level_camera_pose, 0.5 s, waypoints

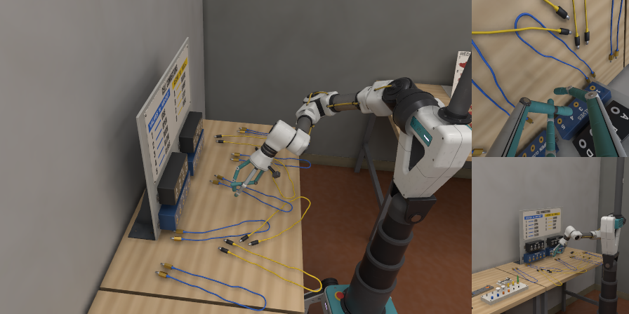R 36 954 1020, -49 86 -11, -85 -50 -18, 35, tips 0 41 169, 13 7 199, -13 8 200. Base. Camera 1052, 2 61 79, 100 -3 0
R509739505451586489415450482035t500500500i500500500m500500500 B500500500

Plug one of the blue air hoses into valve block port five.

R496743540451587511416450519035
